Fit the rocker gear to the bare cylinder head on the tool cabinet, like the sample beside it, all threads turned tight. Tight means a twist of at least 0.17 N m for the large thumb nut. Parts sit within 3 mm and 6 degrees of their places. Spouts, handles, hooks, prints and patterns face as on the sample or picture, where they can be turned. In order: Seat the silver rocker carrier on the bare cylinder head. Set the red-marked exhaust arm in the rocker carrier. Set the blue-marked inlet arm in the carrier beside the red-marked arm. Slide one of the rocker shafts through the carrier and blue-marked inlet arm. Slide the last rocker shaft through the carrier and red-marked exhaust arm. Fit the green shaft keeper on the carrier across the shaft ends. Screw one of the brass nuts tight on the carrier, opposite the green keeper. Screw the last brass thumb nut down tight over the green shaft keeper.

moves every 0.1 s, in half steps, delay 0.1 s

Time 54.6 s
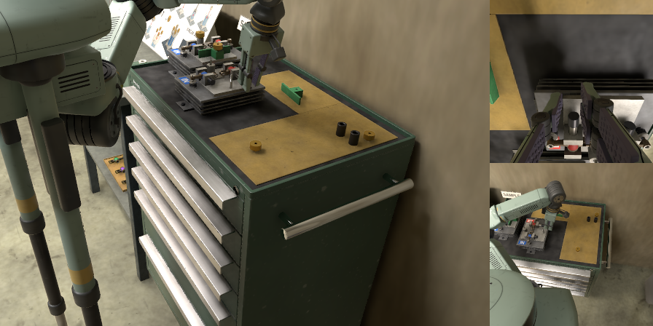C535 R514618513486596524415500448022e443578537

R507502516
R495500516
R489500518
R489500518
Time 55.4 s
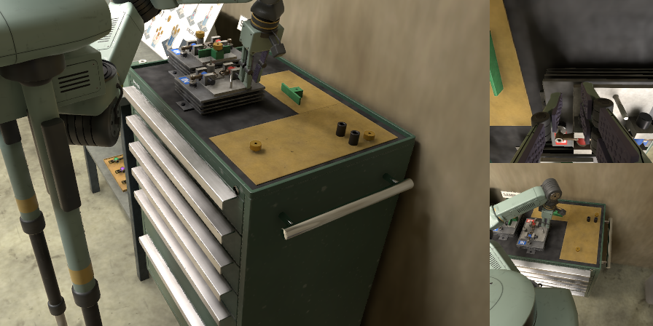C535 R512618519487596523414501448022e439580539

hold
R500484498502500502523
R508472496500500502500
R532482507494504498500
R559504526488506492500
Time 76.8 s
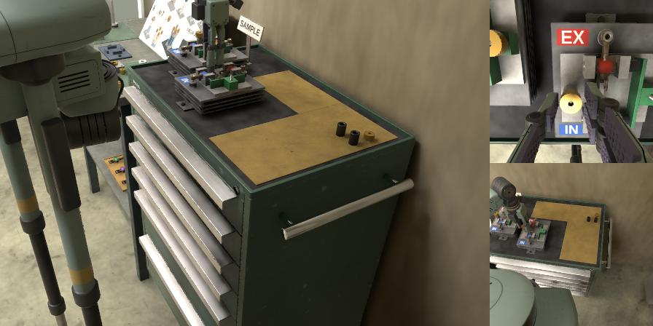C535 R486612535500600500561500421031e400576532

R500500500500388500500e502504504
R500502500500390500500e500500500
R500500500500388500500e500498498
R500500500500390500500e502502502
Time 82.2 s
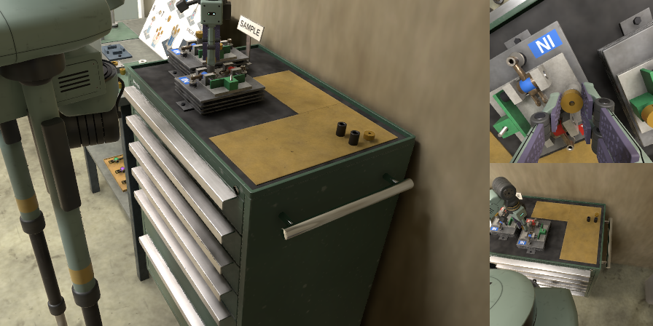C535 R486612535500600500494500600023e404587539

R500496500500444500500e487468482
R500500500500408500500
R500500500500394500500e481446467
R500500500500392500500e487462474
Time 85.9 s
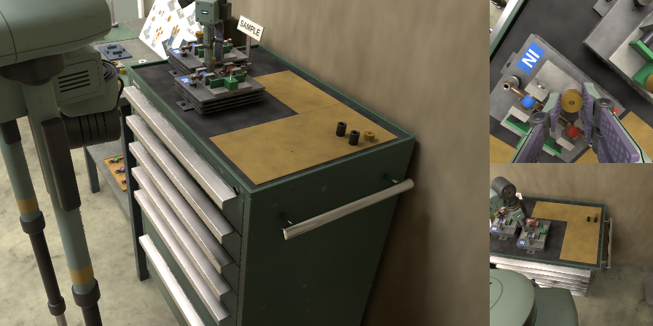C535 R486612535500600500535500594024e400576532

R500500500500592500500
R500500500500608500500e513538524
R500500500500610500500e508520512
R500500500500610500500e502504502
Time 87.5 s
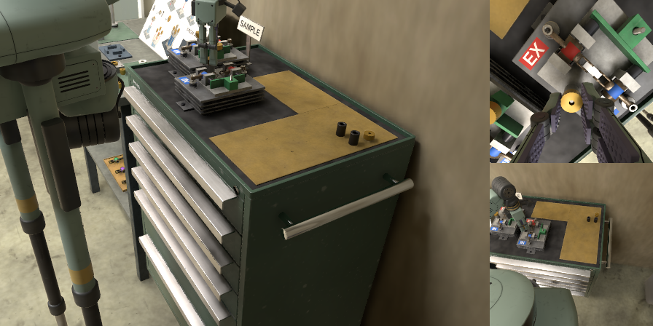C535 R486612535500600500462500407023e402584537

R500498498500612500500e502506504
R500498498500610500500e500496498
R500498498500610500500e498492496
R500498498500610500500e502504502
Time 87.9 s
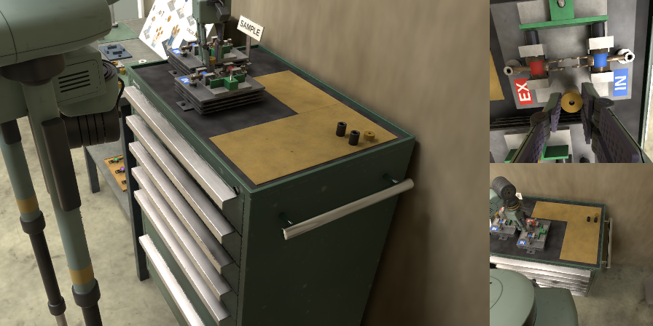C535 R486612535500600500406500466023e402583537

R500498498500612500500e502502502
R500498498500612500500e500496498
R500498500500612500500e500496498
R500498500500610500500e500500500
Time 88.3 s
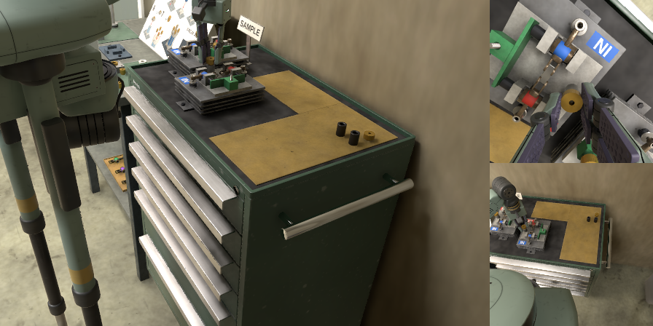C535 R486612535500600500412500547023e402583537

R500498500500610500500e508516510
R500498500500610500500e508516510
R500498500500604500500e508516510
R500498500500562500500
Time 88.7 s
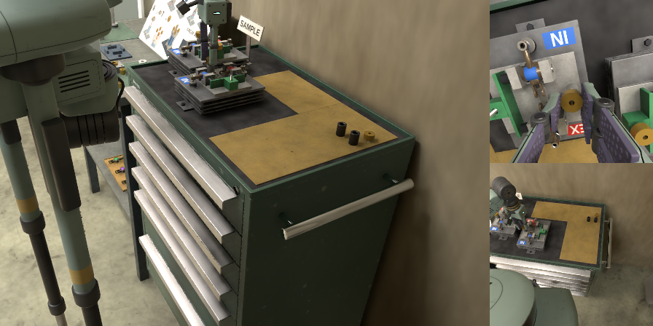C535 R486612535500600500484500599023e403587539

R500498500500522500500
R500498500500504500500
hold
R500498500500498500510
R500498500500494500508
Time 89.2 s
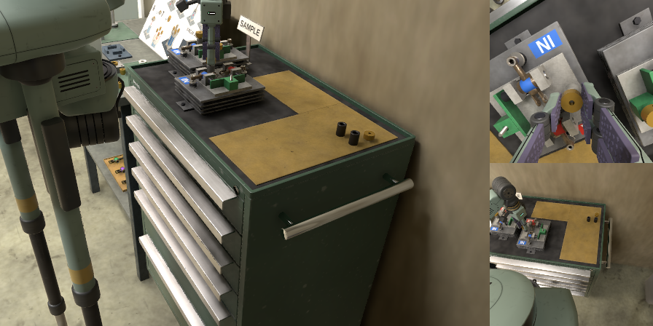C535 R486612535500600500494500600023e404588539

R500498500500482500500
R500500500500444500500
R500500500500408500500e481454473
R500500500500394500500
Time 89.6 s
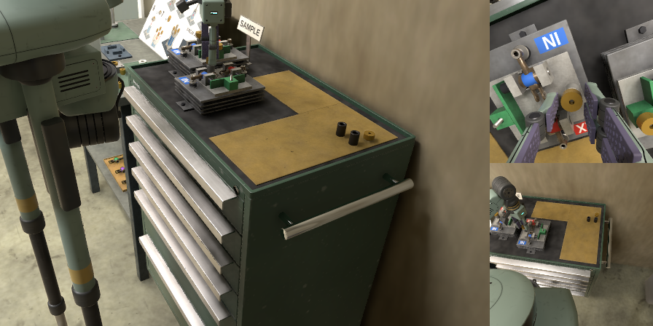C535 R486612535500600500464500593032e402582536

R500500500500390500500
R500500500500390500500e491472482
R500500500500390500500e498498498
R500500500500390498500e500506504
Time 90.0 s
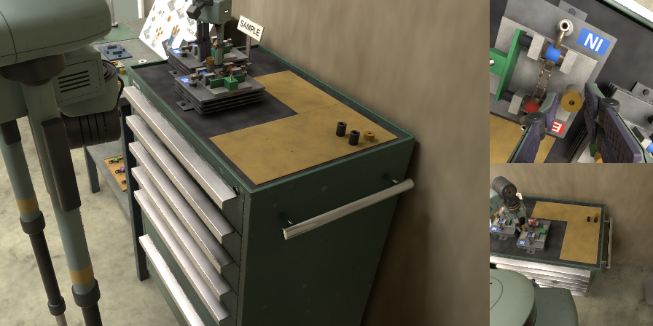C535 R486612535500600500407499537032e400576532

R500500500500390498500e498502500
R500500500500390500500e500498498
R500500500500392500500e502504502
R500500500500390500500e502506504
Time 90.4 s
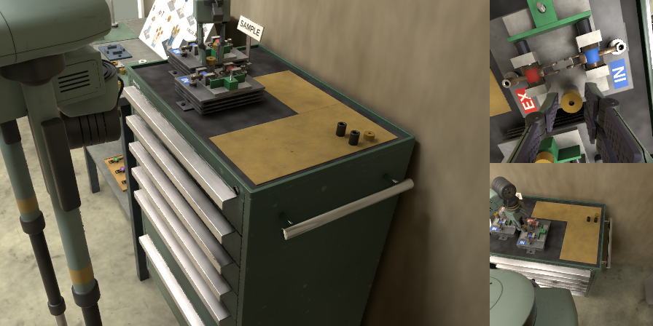C535 R486612535500600500406500466032e400576532

R500500500500390500500e500502502
R500500500500392500500e500498500
R500500500500390500500e500502502
R500500500500390500500e498496496
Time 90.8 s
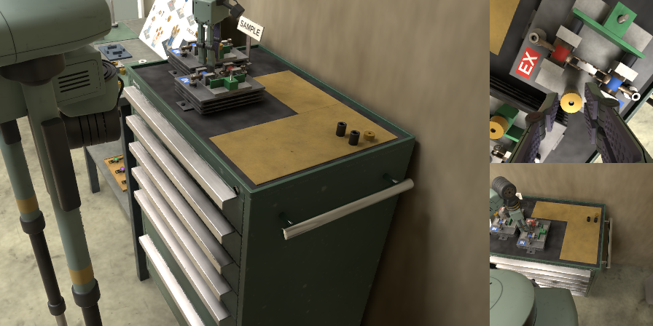C535 R486612535500600500473500404032e400576533

R500500500500392500500e496492494
R500500500500388500500e498498498
R500500500500390500500e500504502
R500500500500390500500e500502500
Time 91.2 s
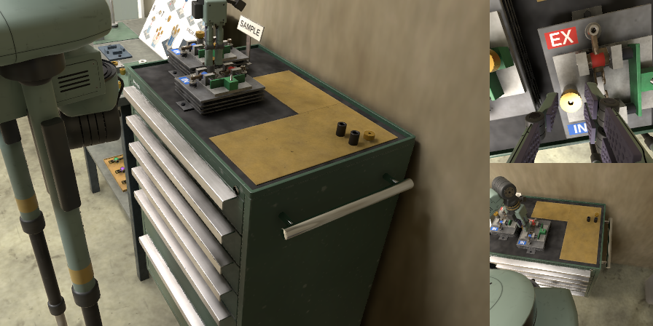C535 R486612535500600500552500415032e400576532

R500500500500388500500e498500500
R500500500500390500500e500502502
R500500500500392500500e500506504
R500500500500392500500e500500500
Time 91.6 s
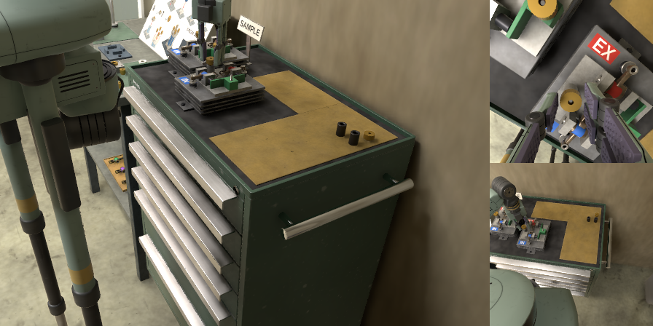C535 R486612535500600500598500482032e400576533

R500500500500390500500e500498498
R500500500500390500500e502502502
R500500500500388500500e502504504
R500500500500392500500e500498500
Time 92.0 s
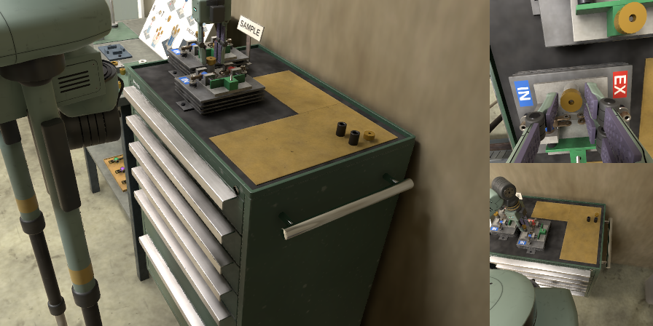C535 R486612535500600500585500552032e400576532

R500500500500398500500e500500500
R500500500500434500500
Re502502502
hold
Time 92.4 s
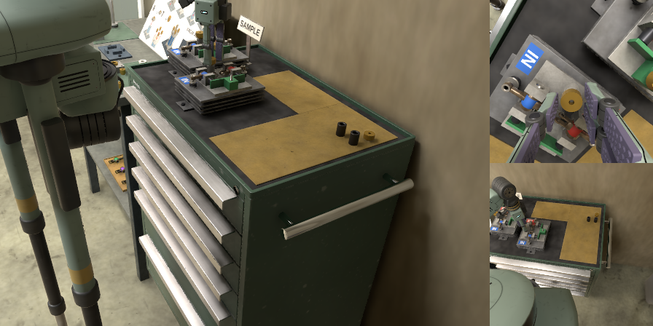C535 R486612535500600500533500594032e400576532

hold
hold
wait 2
R500502500
hold
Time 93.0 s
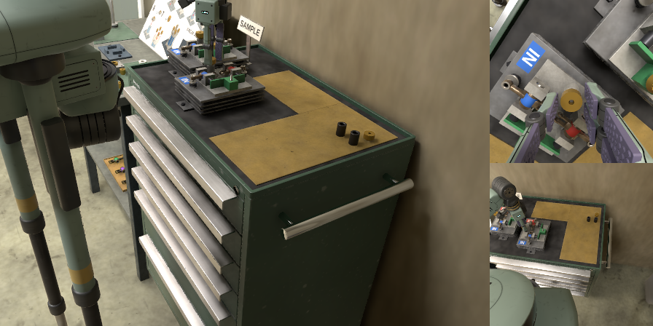C535 R486612535500600500532500595032e400576533

hold
hold
R500500500500506500484
R500500500500518500500
R500500500500556500500
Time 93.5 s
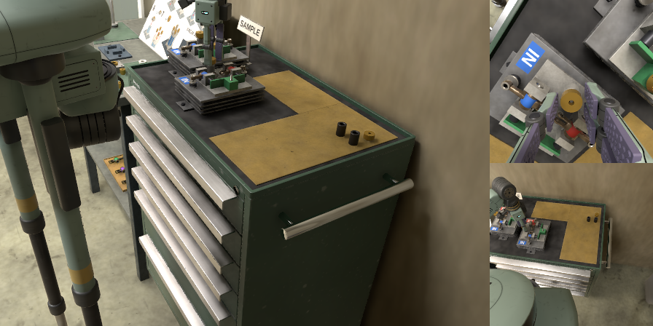C535 R486612535500600500534500594031e400577533

R500500500500592500500
R500500500500606500500e511530518
R500500500500610500500e504508504
R500500500500610500500e504508504
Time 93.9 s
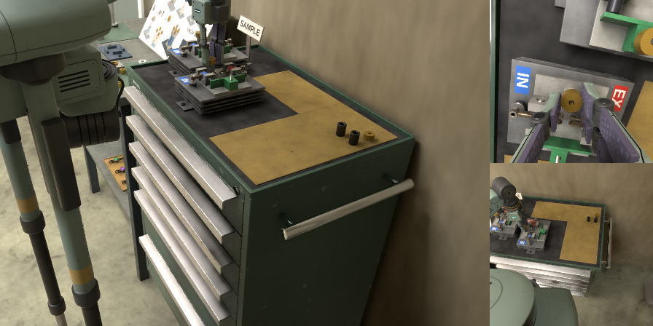C535 R486612535500600500580500560024e402583537

R500500500500612500500e502504502
R500500500500610500500e500496498
R500500500500608500500e500498500
R502500500500610500500e500498500
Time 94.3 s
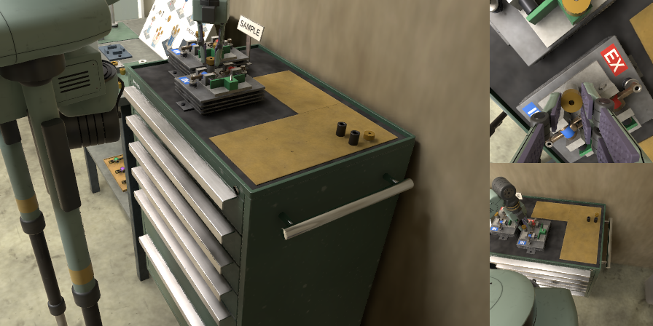C535 R486612535500600500596500471023e402584537

R502500500500612500500e498494496
R502500500500610500500e502502502
R502500500500610500500e502506504
R502500500500612500500e502498500
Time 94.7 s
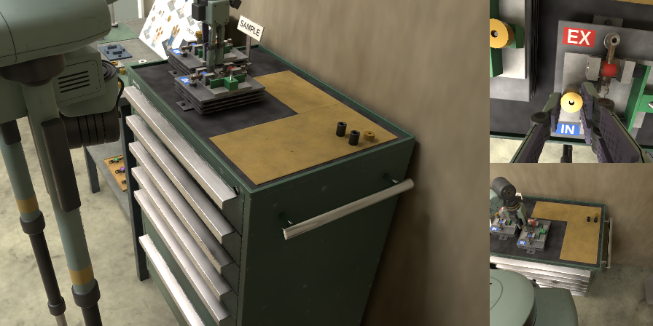C535 R486612535500600500543500410023e402584537

R502498498500610500500e498492496
R502498498500608500500e502502502
R502498498500612500500e502504502
R502498498500610500500e500498498
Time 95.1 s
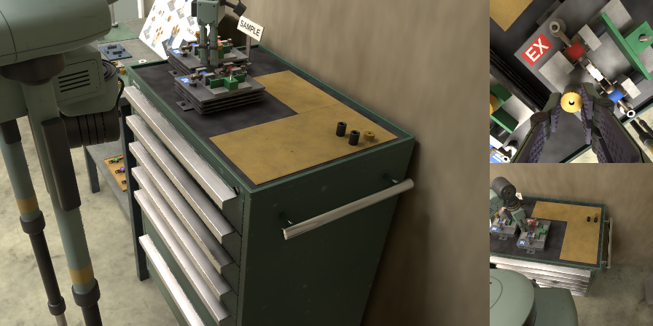C535 R486612535500600500462500408023e402584537

R502498498500612500500e498496498
R500498498500610500500e500498500
R500498498498610500500e500500500
R500498498498610500500e502502502
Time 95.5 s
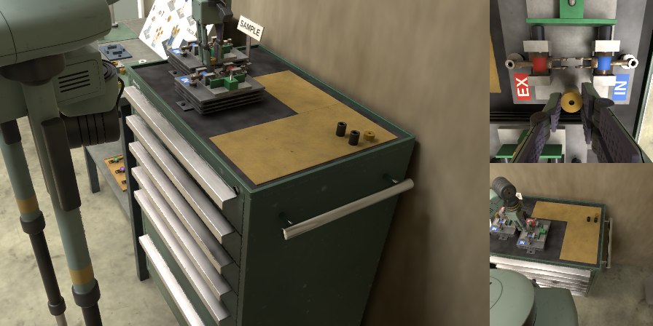C535 R486612535500600500410500457023e402583537

R500498498500610500500e502500500
R500498498500610500500e498494496
R500498498500612500500e502502502
R500498498500610500500e504506504
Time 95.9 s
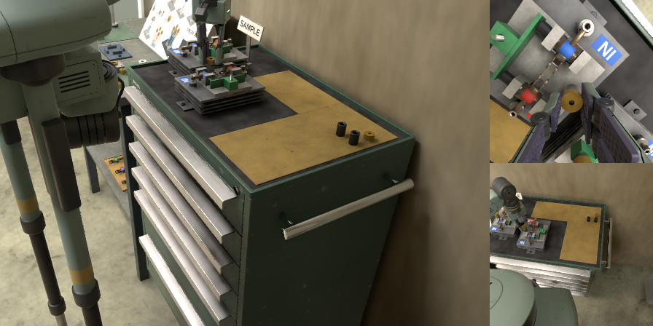C535 R486612535500600500412500548023e402584537

R500498498500608500500e502502502
R500498498500608500500e506510506
R500498498500604500500
R500498498500564500500
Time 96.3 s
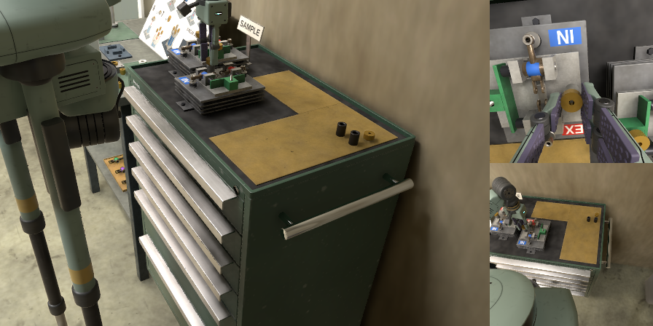C535 R486612535500600500476500597023e404588539

R500498500500520500500
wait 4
R500496500
hold
hold
R500496500500494500510
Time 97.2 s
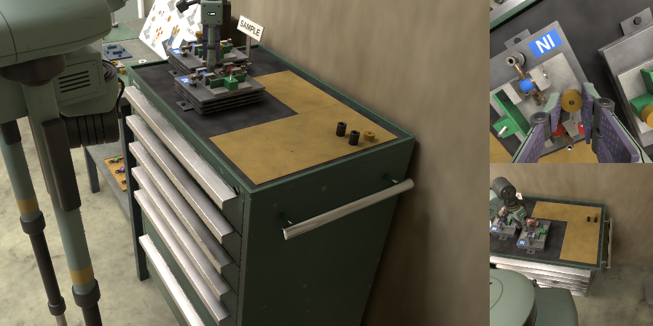C535 R486612535500600500494500600023e404589540

R500496500500482500508e496482492
R500496500500448500500
R498500500500412500500
R500500500500398500500e481448469
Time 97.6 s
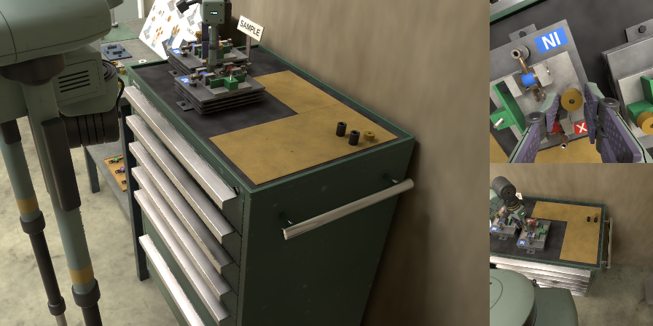C535 R486612535500600500474500597032e403586538

R500500500500394500500
R500500500500396500500e491472482
R500500500500396500500e498498498
R500500500500396500500e498496496
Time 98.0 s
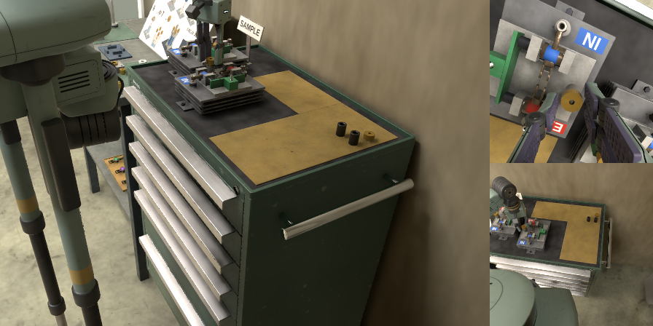C535 R486612535500600500409500541032e400576533

R500500500500396500500e498498498
R500500500500394498500e498504502
R500500500500396498500e498504502
R500500500500394500500e500500500
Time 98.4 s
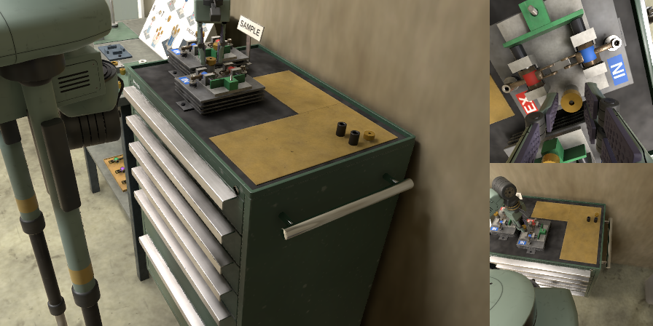C535 R486612535500600500407500464032e400576532

R500500500500396500500e500498498
R500500500500396500500e500496498
R500500500500396500500e500498500
R500500500500394500500e500506504
